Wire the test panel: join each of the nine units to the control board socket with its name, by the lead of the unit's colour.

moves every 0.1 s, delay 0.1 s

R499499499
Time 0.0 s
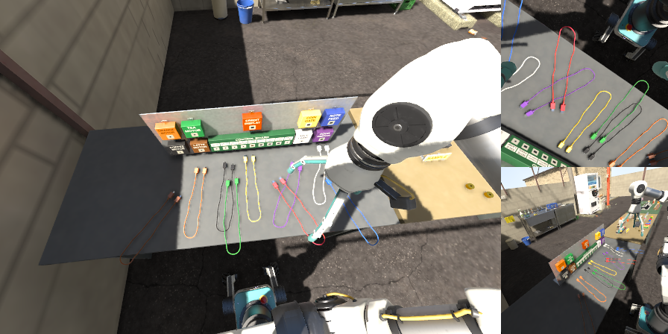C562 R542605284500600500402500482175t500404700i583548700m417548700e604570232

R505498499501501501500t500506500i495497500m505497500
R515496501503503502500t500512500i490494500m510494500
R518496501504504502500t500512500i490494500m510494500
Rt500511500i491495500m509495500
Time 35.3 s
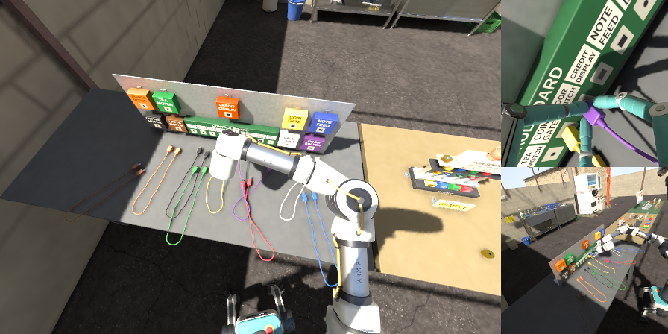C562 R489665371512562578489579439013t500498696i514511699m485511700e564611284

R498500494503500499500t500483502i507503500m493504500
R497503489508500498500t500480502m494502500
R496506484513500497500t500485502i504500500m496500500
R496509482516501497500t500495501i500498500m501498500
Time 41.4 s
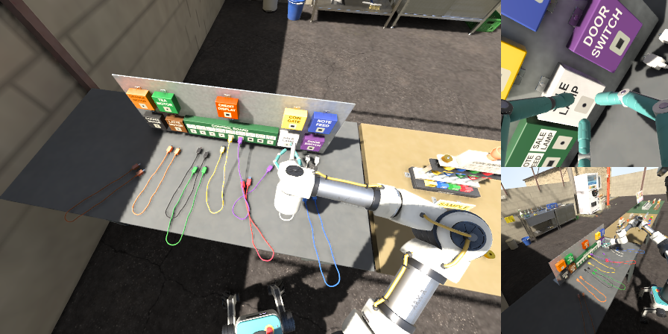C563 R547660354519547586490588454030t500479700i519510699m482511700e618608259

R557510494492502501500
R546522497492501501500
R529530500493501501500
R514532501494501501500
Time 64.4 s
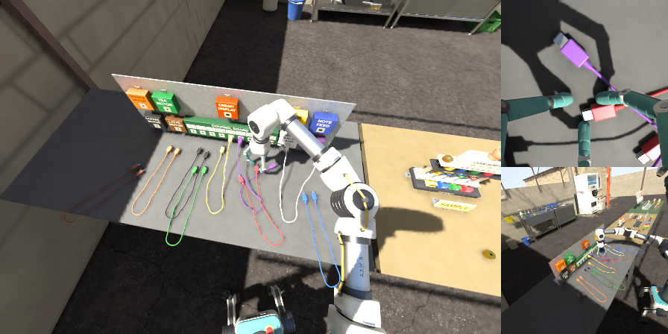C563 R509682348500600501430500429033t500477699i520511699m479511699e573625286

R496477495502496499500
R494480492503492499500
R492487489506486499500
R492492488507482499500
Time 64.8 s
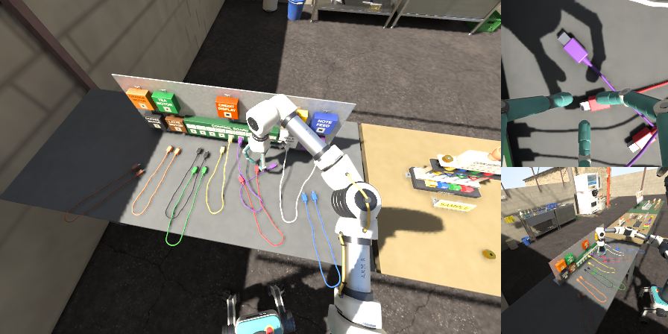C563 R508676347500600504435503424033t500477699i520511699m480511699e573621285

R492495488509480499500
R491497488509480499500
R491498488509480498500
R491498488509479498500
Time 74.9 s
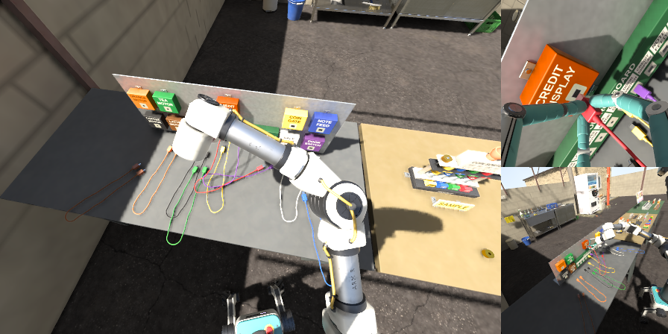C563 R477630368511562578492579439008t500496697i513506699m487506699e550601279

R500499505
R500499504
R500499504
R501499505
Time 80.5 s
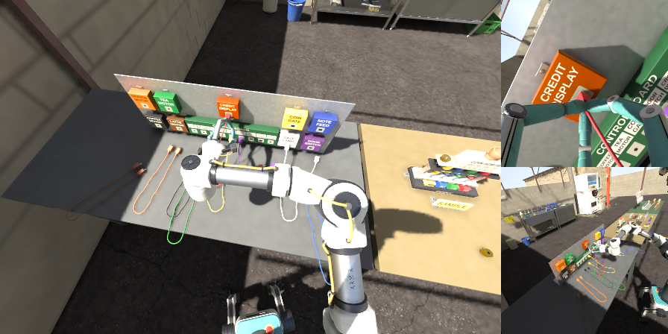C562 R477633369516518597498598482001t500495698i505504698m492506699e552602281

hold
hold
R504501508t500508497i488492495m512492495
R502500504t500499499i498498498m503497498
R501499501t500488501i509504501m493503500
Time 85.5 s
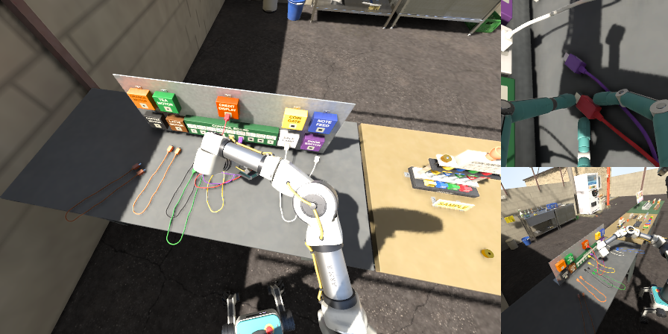C562 R509683348561571535439571465022t500483700i516508700m484508699e541608281

Rt500505500i495498500m505498500
Rt500505500i495498500
Rt500505500i499501500m500501500
Rt500505500
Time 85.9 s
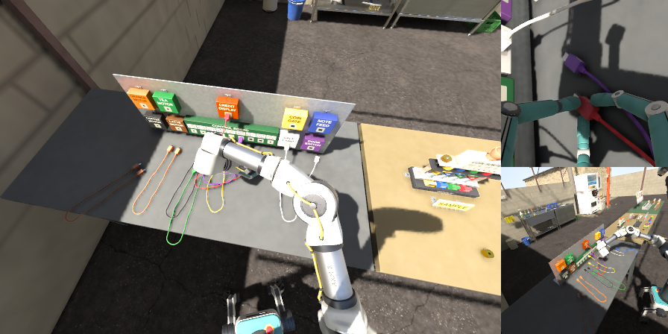C563 R509683348561571535438571465015t500489700i514506700m486507700e541608281

Rt500505500
R499499499t500504498i491496497m508497497
Rt500507497i487494496m512494496
Ri487493496m513494496
Rt500507497i487493495m513494496
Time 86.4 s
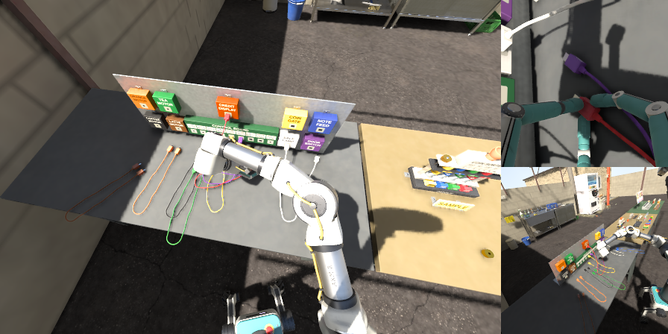C563 R509683348561571535439571465012t500492699i513506700m486506699e541608281

Rt500508497i485493495m514493495
Rt500509497i484493494m516493495
Rt500510496i482492493m517492494
Rt500511496i481491492m518491493
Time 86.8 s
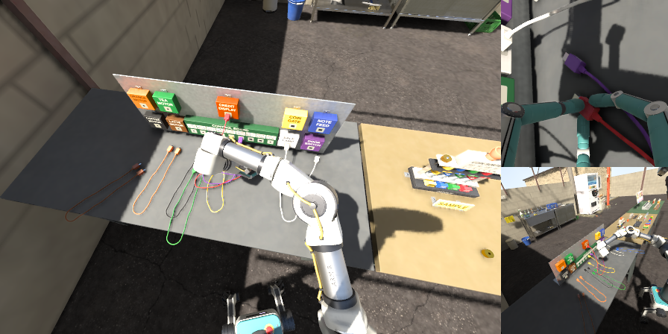C562 R509683348561571535439571465010t500493698i513505700m487506699e541608281

Rt500511496i480490492m520491492
R499497499t500512495i479490491m521490491
R499490499t500513495i477489491m522489491
R500482499501499500500t500514495i476488490m524489490
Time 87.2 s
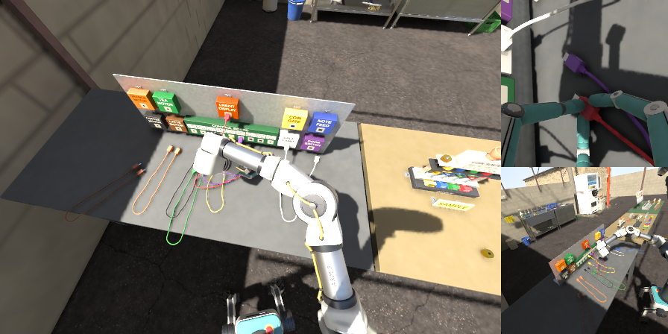C562 R509683348561571535439571465009t500495697i513505700m487505699e541608281

R500477498501494499500
R501476496502487499500
R501476496502482498500
R502477496503479498500
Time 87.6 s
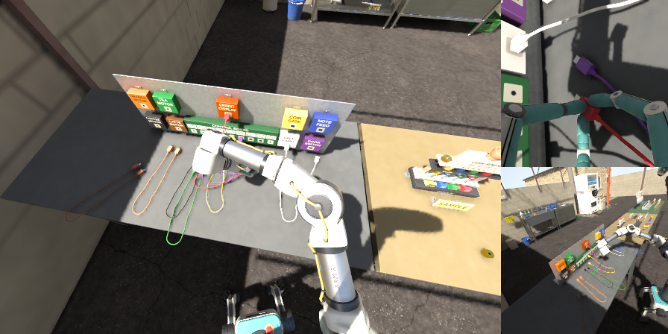C563 R509676348559570541442572461008t500496697i512505700m487506699e546602279

R501477496502479498500
R500478496502478498500
R498478498502478498500
R495479499503478498500
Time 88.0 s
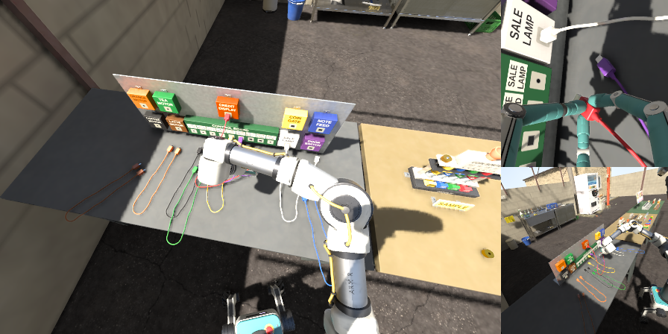C563 R508669348548567556455574450008t500496697i512505700m487506699e556595276

R492482502503478498500
R489486504503478498500e521492494
R486491506502478498500e520496496
R484494507502478498500e518499498
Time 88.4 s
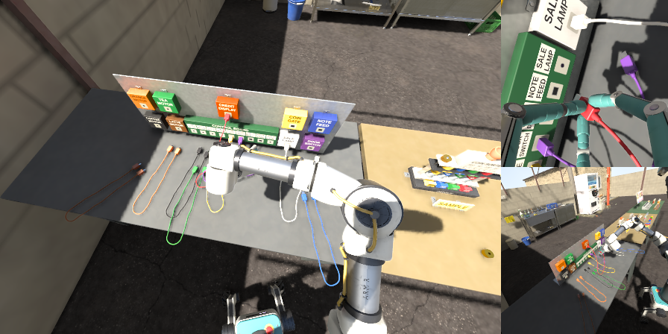C562 R505663350533564569471577443008t500496697i512505700m487506699e563591273

R485498509502478498500e519504501
R487500512503480499500e519506502
R490503518502485499500e512511506
R493505523501492500500e504513508
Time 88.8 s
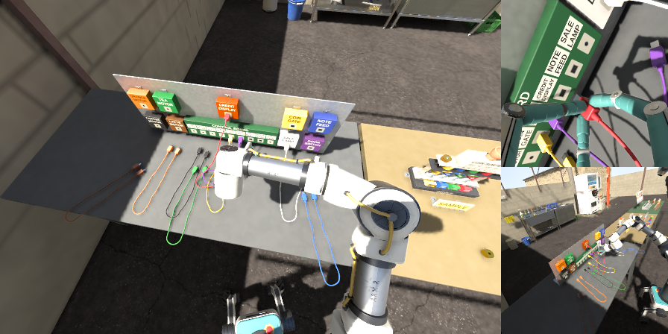C562 R499662354517562577487579440008t500496697i512505700m487506699e569591273

R497506524e497513509
R500505520
R501502512
hold
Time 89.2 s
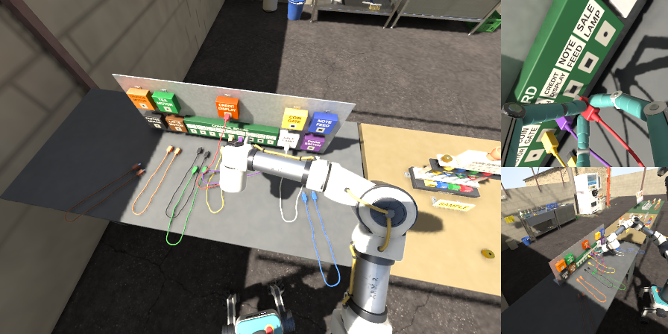C563 R498664362513562578490579439008t500496697i512505700m487506699e568594275

hold
hold
hold
R499500500501503500500
R499501501501506500500
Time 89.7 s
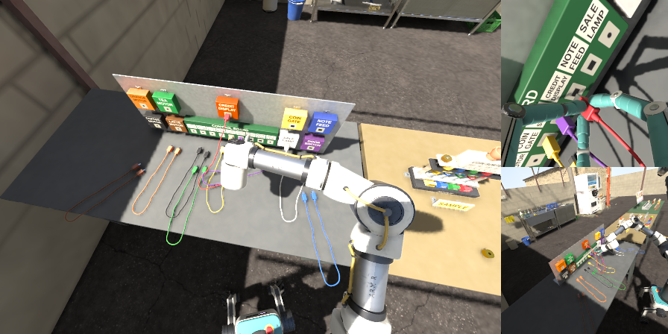C562 R498665363513562578489579439008t500496697i512505700m487506699e568594275

R499502501500506500500
R499501500500504500500t500513495i475488489m524488490
hold
hold
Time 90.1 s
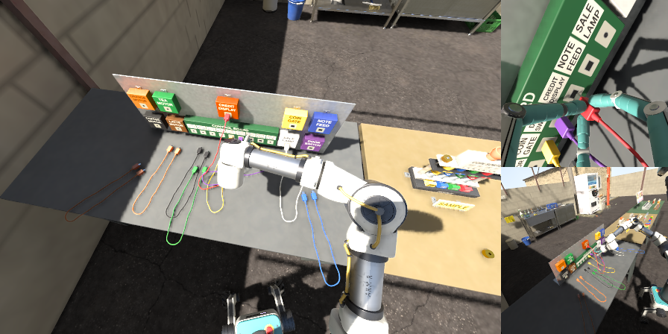C563 R498666363518561577486579440008t500496697i512505700m487506699e565595276

R499498499
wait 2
R500498500499499500500
R500498501
R501498503
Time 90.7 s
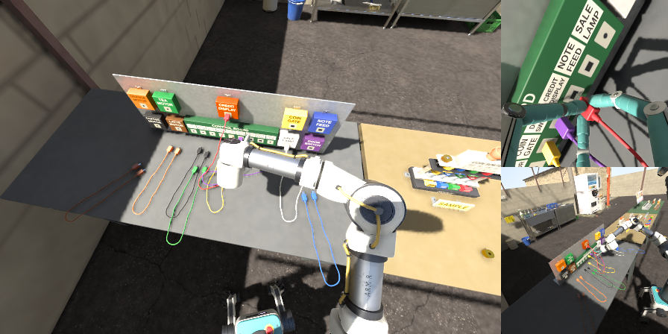C563 R498665364518562577486579440008t500496697i512505700m487506699e566595276

R501498503
R500499504
R500499504
R500499504
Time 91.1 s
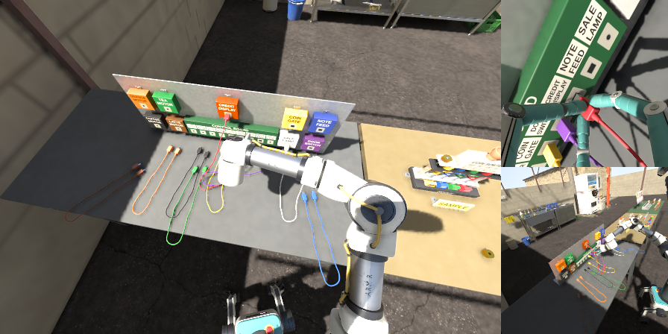C562 R499665365517562577486578440008t500496697i512505700m487506699e566596276

R501499504
R501498504
R501499504t500511496m525487489
hold
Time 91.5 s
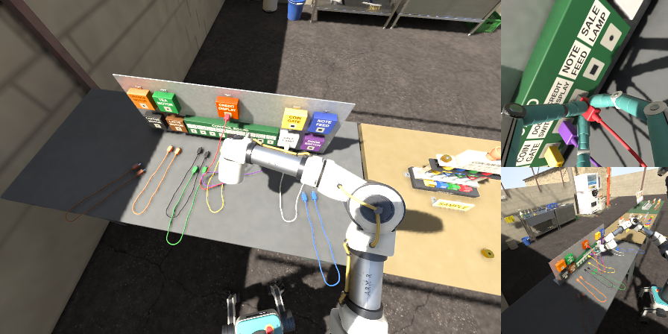C562 R499665366517562576486578439007t500498697i512505700m487506699e566596276

hold
R501500503
R502500504
R502500506
R503500507
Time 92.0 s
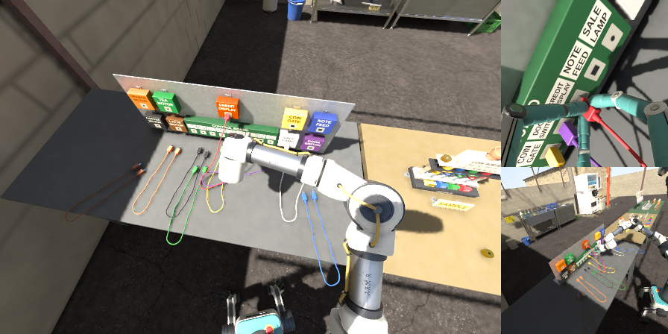C562 R499665367517562576486578439007t500498696i512506700m487507699e566596277

R503500508
R503500507
R503500508
R503500508t500508497i474487489m524485489
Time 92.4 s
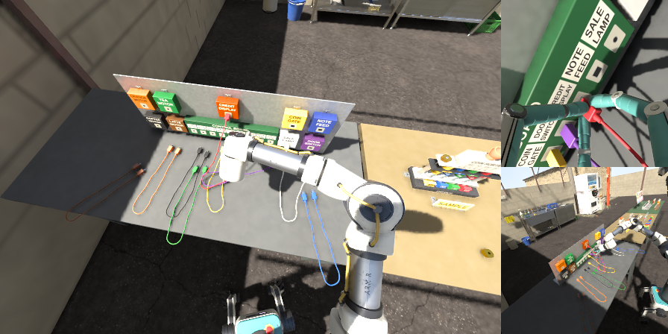C562 R499665369517562576486578439007t500499696i512506700m487508699e566597278

hold
R503501506
Rt500505498i474488488
hold
Ri473489489
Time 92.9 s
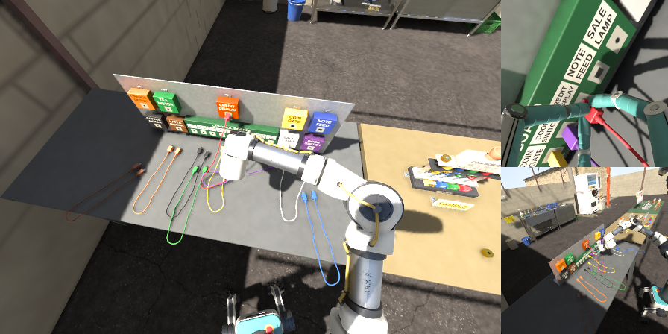C562 R500665369517562576486578439006t500500695i512505699m487507699e566597278

R502501504t500503499i486495495m513493495
R501500502t500501500i500500501m500501500
R500499500t500499500i501500500m500501500
R499498499t500497501i501500500m499501500
R498498497t500496501i502501500m499501500
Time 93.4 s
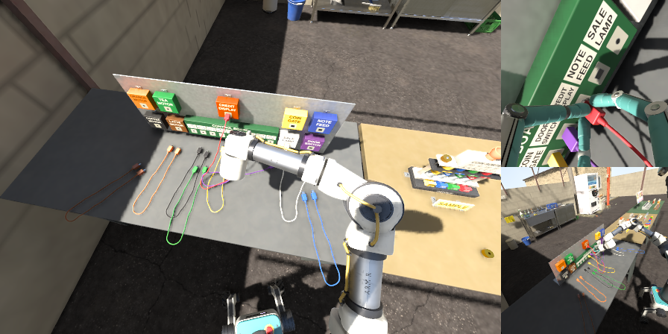C562 R500665369517562576486578439009t500501695i514506700m485508700e566597277

Rt500496501m499501500
R498499495503499499500t500486502i506505500m493504500
R497502490508498498500t500484503i505504500m494503500
R497506485513498497500t500487503i503503500m497502500
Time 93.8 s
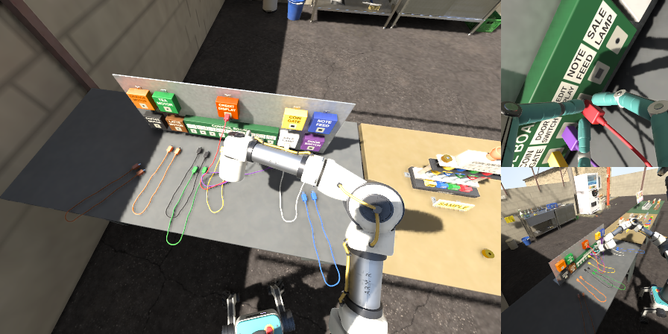C563 R499665368517560578487580442026t500486698i519510700m479512700e566596276

R496509482516497496500t500493502m502499500
R496510482517497496500e486495498
R497509483516497497500t500498500
R497506486512498498500m501500500
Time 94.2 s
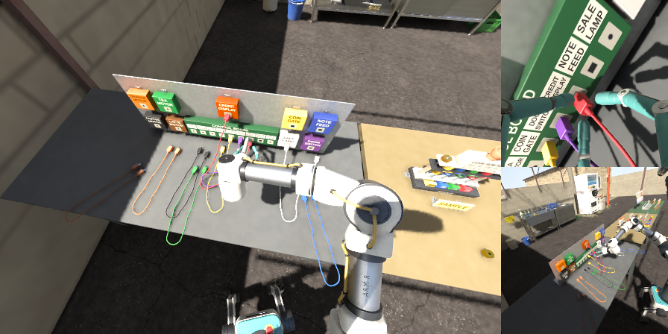C563 R498667364516546588492589455030t500479700i519511700m481510700e564594276

R498503491507499499500
hold
Rm500501500
hold
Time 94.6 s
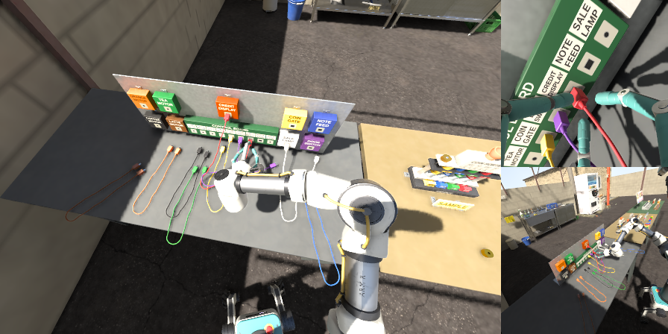C562 R498668362516538591493593463030t500479699i519511700m482510700e561594275

hold
R499501499506500498500t500504500i494497499m505498500
R500503498512500497500
R499505497516500496500t500504500m504497500
R500504497517500496500t500504500i496498500m504497500
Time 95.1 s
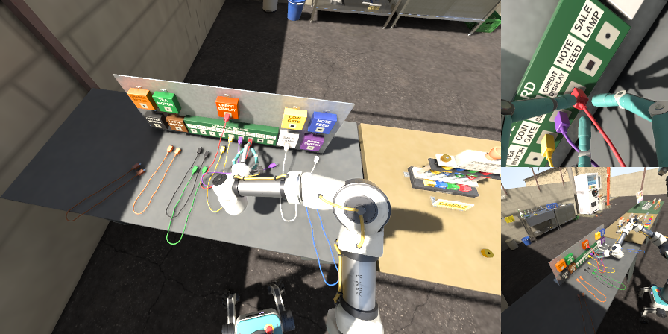C562 R498669362516528595496596472020t500483699i514508699m486508700e557595276

R499501498512500497500t500504500i496498500m504498500
R499500499507500499500t500504500m505498500
Rt500504500i496498500m505498500
R500499499501500500500t500504500i496498500m504498500
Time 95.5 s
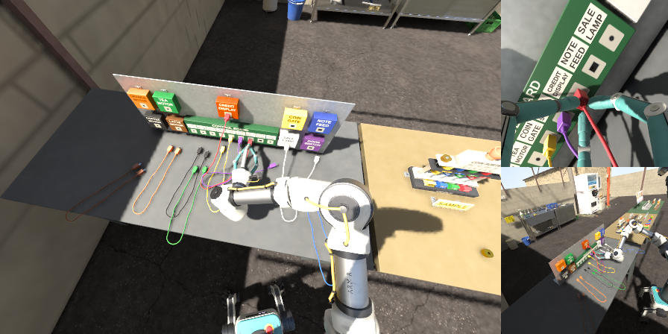C562 R498669362517517597497598483009t500488699i510506699m492505700e553597277

Rt500504500i496498500m504497500
R500499500t500504500i496498500m504497500
R499498500t500499500i500499500m500499500
R499497501t500505498i494496498m507496497
R499496501t500510496i488493495m513493494
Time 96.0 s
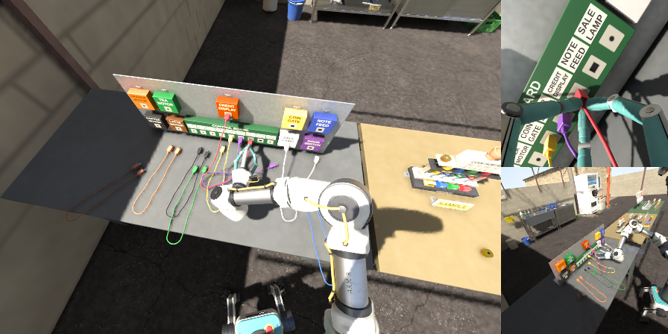C562 R498669362517517597498599483005t500490700i507504700m493504700e553597277

R500495502t500513495i484491493m517490492
R501496503
R502497506
R502498508
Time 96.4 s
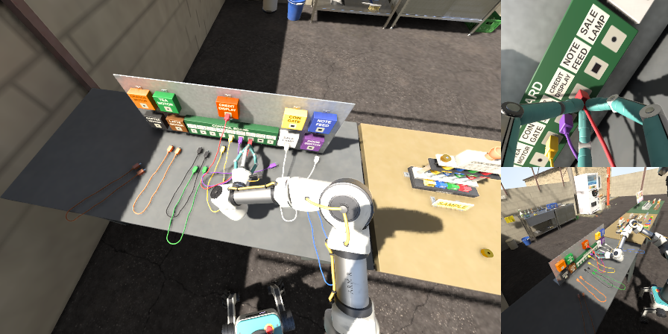C562 R498668363517517597498598483002t500492698i506504699m495504699e553597277

R503499510
R504499512
R505499514e501502501
R506499515e502502501
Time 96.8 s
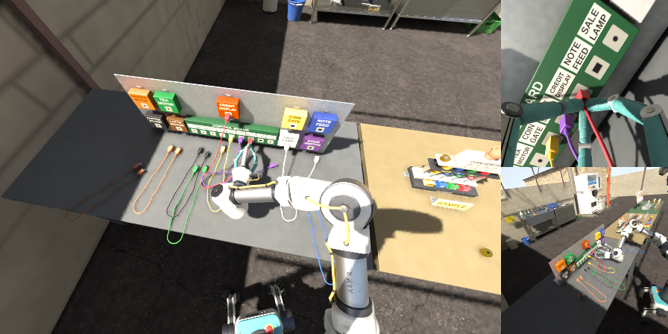C562 R499668365516517597498598483002t500493698i506505699m495504699e554597278

R506500515e502505503
R506499513e502505503
Re502505503
hold
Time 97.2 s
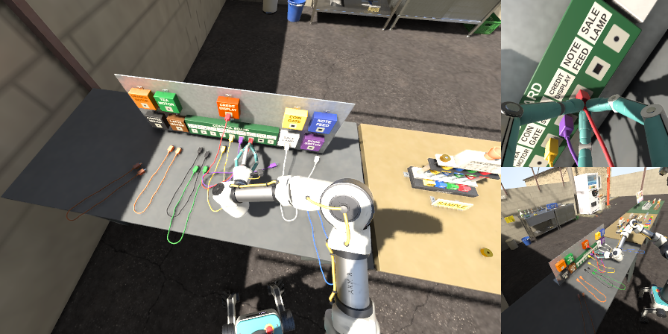C562 R499668365516518597498598482002t500493698i506505698m495504698e554597278

hold
R503499508t500508497i487492495m513491495
R501499504t500500499i497497498m503497498
R500499501t500490502i508503501m491504501
